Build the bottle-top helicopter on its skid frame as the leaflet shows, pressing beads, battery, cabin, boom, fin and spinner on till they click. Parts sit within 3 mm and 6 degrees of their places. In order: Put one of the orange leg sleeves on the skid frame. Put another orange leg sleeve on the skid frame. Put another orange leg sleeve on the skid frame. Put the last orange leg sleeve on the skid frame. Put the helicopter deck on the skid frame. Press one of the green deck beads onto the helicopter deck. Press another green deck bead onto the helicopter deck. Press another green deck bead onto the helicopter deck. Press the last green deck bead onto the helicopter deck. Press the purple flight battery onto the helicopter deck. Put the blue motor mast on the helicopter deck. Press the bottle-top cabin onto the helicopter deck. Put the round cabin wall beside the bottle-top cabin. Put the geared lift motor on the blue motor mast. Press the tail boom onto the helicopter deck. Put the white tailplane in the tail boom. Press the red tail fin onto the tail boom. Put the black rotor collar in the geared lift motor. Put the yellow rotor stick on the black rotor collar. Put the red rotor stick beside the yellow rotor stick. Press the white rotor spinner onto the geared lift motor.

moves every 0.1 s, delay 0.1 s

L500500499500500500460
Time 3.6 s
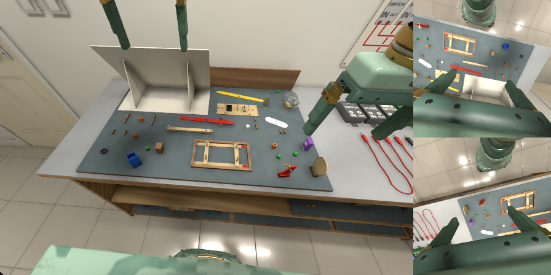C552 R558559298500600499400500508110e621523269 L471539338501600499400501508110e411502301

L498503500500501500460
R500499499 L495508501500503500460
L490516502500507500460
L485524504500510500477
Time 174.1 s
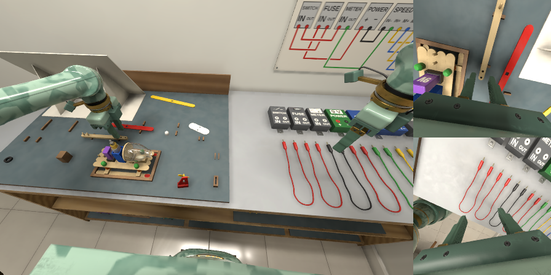C552 R587587314501600499579500562070e629529256 L415620348501600500507500600028e377552287

L501516500
L500513500
L500508499
L500504499
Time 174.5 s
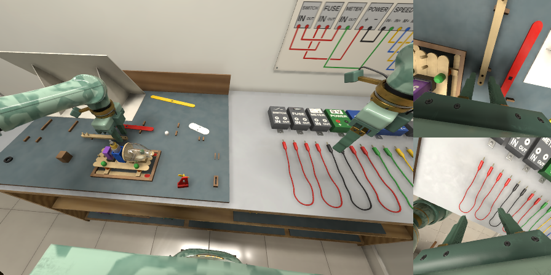C552 R587587314501600499579500562070e629529256 L415626349501600500507500600028e378555287

L500502500
hold
hold
hold
L500499499500500500471
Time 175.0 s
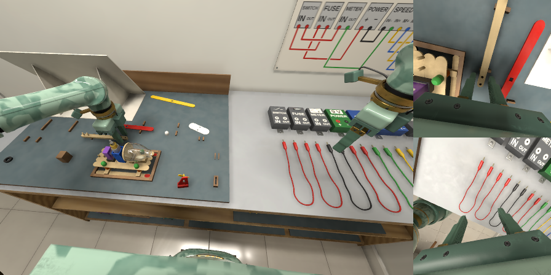C552 R587587314501600499579500562070e629529256 L415627349501600500507500600028e378555288

hold
hold
hold
L500497500
L500491499e498493500
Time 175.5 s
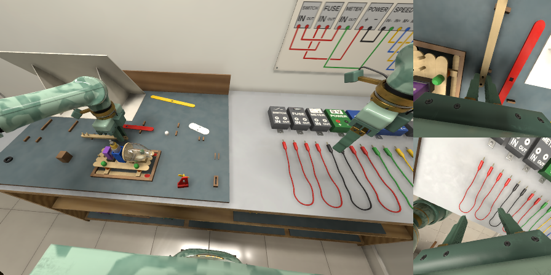C552 R587587314501600499579500562070e629529256 L415627349501600500507500600013e378555288

L499483497
L498476494
L495473484
L491473471
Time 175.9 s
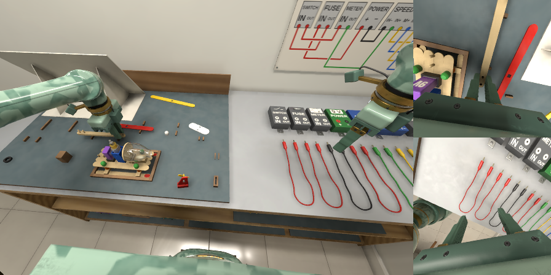C552 R587587314501600499579500562070e629529256 L415620347501600500507500600013e376551286

L489479462
L489487458
L489494460499501500500
L491500467
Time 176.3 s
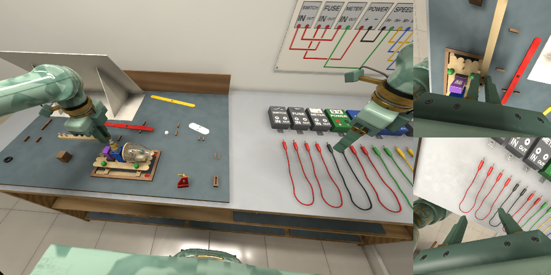C552 R587587314500600499579500562070e629529256 L410611331501600501507499600013e366546270

L494504478
L497506487
L498505494
L499503498
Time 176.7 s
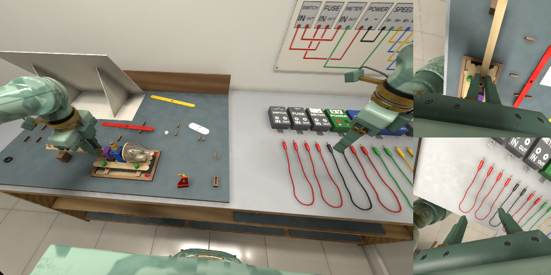C552 R587587314500600499579500562070e629529256 L408612323501600500508500600013e364546265

hold
hold
hold
L500501500
L500503501
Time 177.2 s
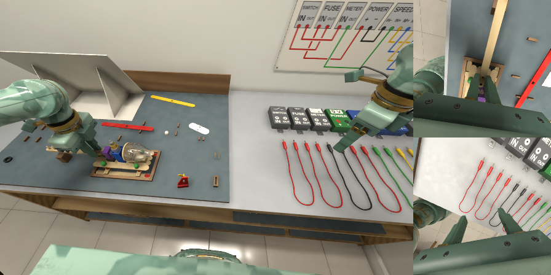C552 R587587314501600499579500562070e629529256 L408613323501600500508500600013e364546265

L499504502
L499504502
L500505501501501499500
L500505500
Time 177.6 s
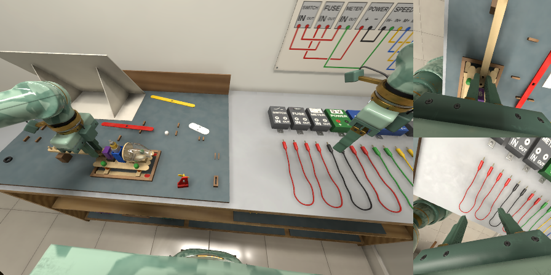C552 R587587314501600499579500562070e629529256 L408615323501600500508500600013e364546266

L500505500500500500500
L500505500
L500505500
L500505499
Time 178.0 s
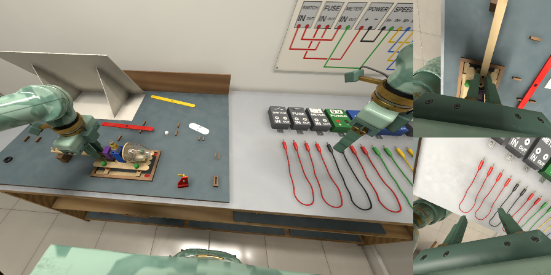C552 R587587314501600499579500562070e629529256 L408617324502600500508500600013e364547266

L500505499
L500505499
L500504499500499500500
L500503499
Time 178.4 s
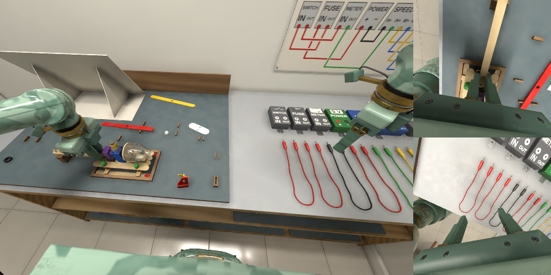C552 R587587314501600499579500562070e629529256 L408620323502600500508500600013e364547266

L500504499
L500505499
L500507499
L500508499
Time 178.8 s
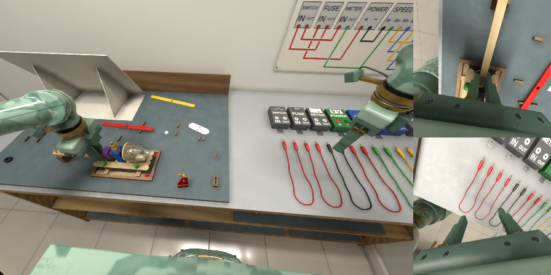C552 R587587315500600499579500562070e629529256 L407620324501600500508500600013e364548267

L500509499
L500510499
L499500500500500500500
L500500500
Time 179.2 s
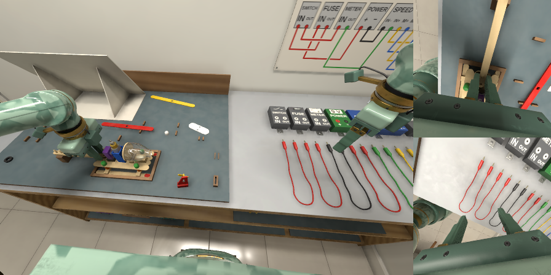C552 R587587315500600499579500562070e629529257 L407620324501600500507499600013e364548267

hold
hold
hold
R500500500
L500501499500500500511
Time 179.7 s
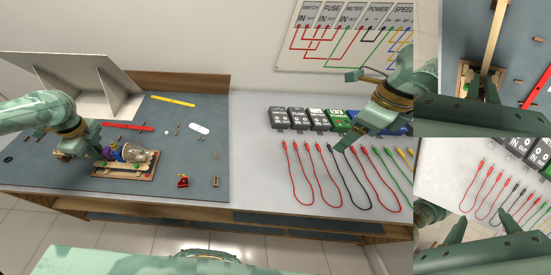C552 R587587314501600499579500562070e629529256 L407620324501600500507500600013e364548266

hold
L501500499
L501495500
L500489500
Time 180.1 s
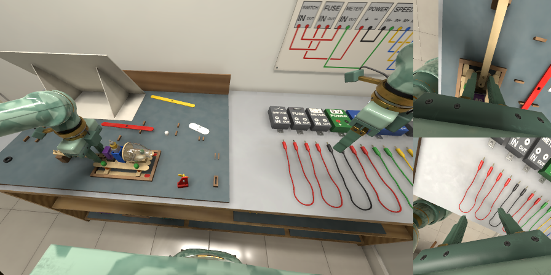C552 R587587314501600499579500562070e629529256 L408619323501600500507500600024e364548266

L499479500
L500470500
L502459501500501499500
L505451502
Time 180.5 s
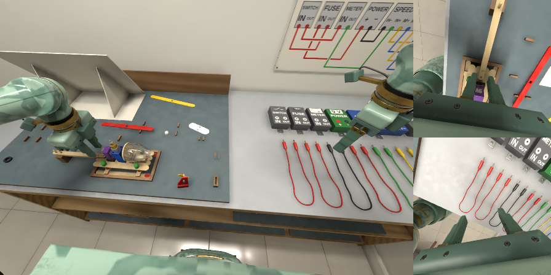C552 R587587314501600499579500562070e629529256 L408607324502600501508499600024e363545265

L515452507499502500500
L528459513499504501500
L540475518500506500500
L548491521500508500500
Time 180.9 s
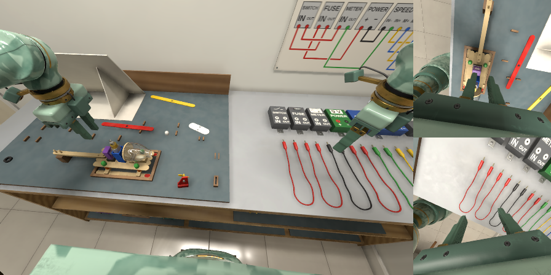C552 R587587314501600499579500562070e629529256 L418590329502600500513499599024e368542275

L550505521500508500500e529500544
L549513520500507500500
L549518521500507500500
L549520520500507499500
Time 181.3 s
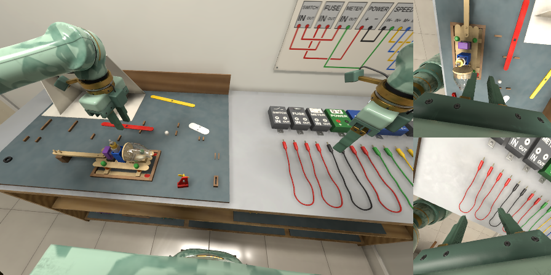C552 R587587314501600499579500562070e629529256 L439595337501600499524501597024e381543293

L549520520501507499500
L549521520501508499500
L548521521501508500500
L548521520501507500500
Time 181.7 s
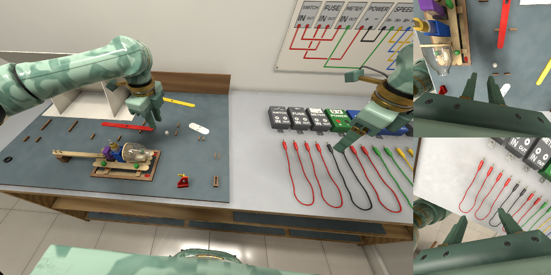C552 R587587314501600499579500562070e629529256 L457602345501600499534501594024e394547303

L549521520501507499500
L547521520501507499500
L546521520501507499500
L543522518501506500500
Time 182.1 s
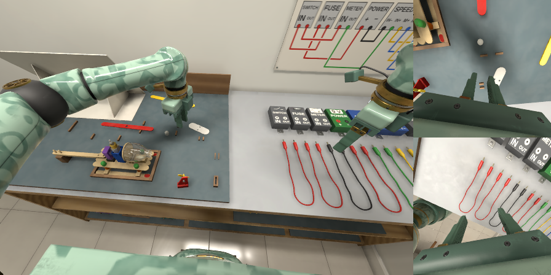C552 R587587314501600499579500562070e629529256 L480612355501600499544501590024e420555313

L537521515501505500500
L529519512501504500500
L519514508501503499500
L509511504501502499500
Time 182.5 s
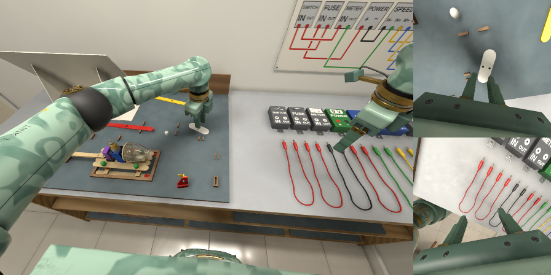C552 R587587314501600499579500562070e629529256 L493620360501600498550501587024e437559314

L503506502
L501502501
hold
hold
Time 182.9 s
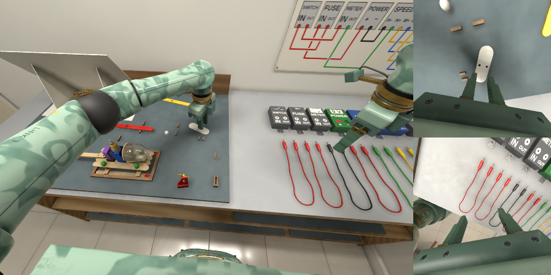C552 R587587314501600499579500562070e629529256 L494621360502600499551500586024e438560314

L499500500500500500518
hold
hold
hold
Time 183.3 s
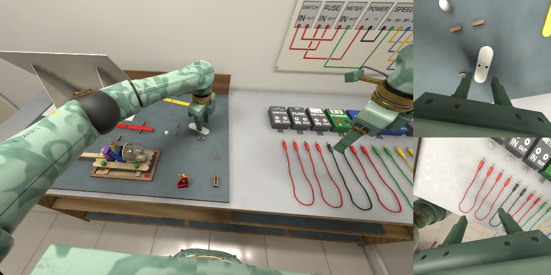C552 R587587314500600499579500562070e629529256 L494622361501600499551500586042e438560314

hold
L500503499501500500500
L500509498
L499514498
L500515499
L500512500
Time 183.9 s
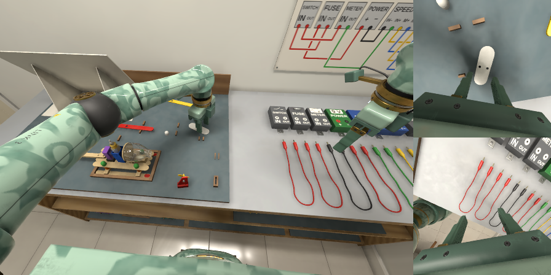C552 R587587314500600499579500562070e629529256 L494626360501600500551500586042e438563313

L500508499
hold
hold
L500501499500499500460
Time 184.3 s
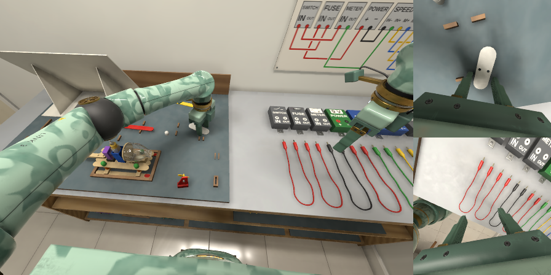C552 R587587314501600499579500562070e629529256 L494629360501600500551499586042e439564313

L500501499500499500460
L500501500501500500465
hold
L500501500500500500500
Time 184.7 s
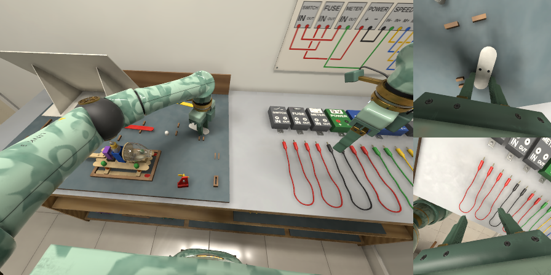C552 R587587314501600499579500562070e629529256 L494629360501600500550499586031e439564313

L499497500
L499490500500499500500
L492480498500496500500
L483474495500493500500
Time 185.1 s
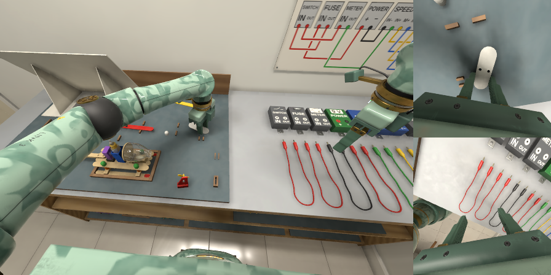C552 R587587314500600499579500562070e629529256 L494626360501600500549499587031e436562313

L469474492500486500500
L455478489500479500500
L444484487499474500500
L442490485499473500500
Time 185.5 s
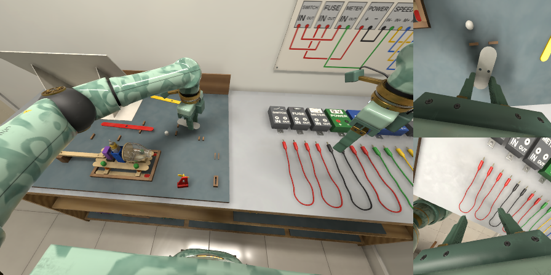C552 R587587314500600499579500562070e629529256 L479616357501600502527498596031e416557312

L441493485499472500500
L442494485499472500500
L442495485499472500500
L441496485499473500500
